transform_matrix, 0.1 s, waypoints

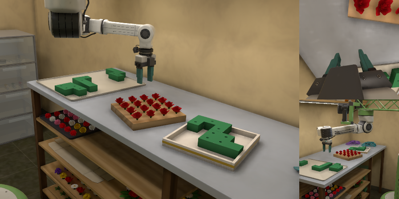R 739 15 85, 0 -1 -100, -100 -4 0, 58. Base. Camera -220 -1026 484, 65 68 -33, 73 -68 4
matrix: 0.041 -0.999 0.001 0.739 -0.999 -0.041 -0.008 0.015 0.008 -0.001 -1.000 0.085; gripper: 0.058
base: 0.000 0.000 0.000

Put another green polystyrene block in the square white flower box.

matrix: 0.033 -0.999 -0.001 0.724 -0.999 -0.033 -0.005 0.068 0.005 0.001 -1.000 0.084
